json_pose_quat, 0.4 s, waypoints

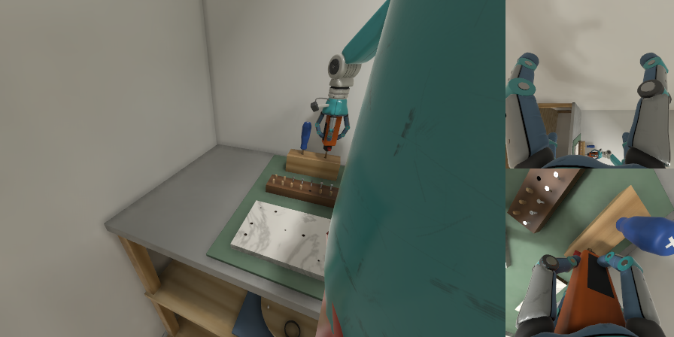R 220 -764 167, 0 0 -100, 16 -99 0, 37, tips 0 -25 122, 24 0 122, 0 25 122, -26 0 122. L 397 496 154, 85 -52 -1, 37 60 71, 126, tips 0 86 115, 86 0 114, 0 -86 115, -86 0 115. Base. Head -59 30. Camera 123 -78 401, 45 -74 -50, -86 -52 0
{"right": {"position": [0.220, -0.764, 0.167], "rotation": [0.002, 0.997, 0.080, -0.002], "gripper": 0.037, "thumb": [0.000, -0.025, 0.122], "index": [0.024, 0.000, 0.122], "middle": [0.000, 0.025, 0.122], "ring": [-0.026, 0.000, 0.122]}, "left": {"position": [0.397, 0.496, 0.154], "rotation": [0.699, 0.441, 0.555, 0.087], "gripper": 0.126, "thumb": [0.000, 0.086, 0.115], "index": [0.086, 0.000, 0.114], "middle": [0.000, -0.086, 0.115], "ring": [-0.086, 0.000, 0.115]}, "base": [0.000, 0.000, 0.000], "head": [-1.028, 0.523]}

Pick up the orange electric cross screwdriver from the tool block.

{"right": {"position": [0.220, -0.763, 0.231], "rotation": [0.003, 0.997, 0.079, -0.001], "gripper": 0.022, "thumb": [0.000, 0.012, 0.093], "index": [-0.022, 0.000, 0.078], "middle": [0.000, -0.021, 0.079], "ring": [0.021, 0.000, 0.079]}, "left": {"position": [0.397, 0.497, 0.154], "index": [0.087, 0.000, 0.114], "middle": [0.000, -0.086, 0.114], "ring": [-0.087, 0.000, 0.114]}, "head": [-1.026, 0.523]}
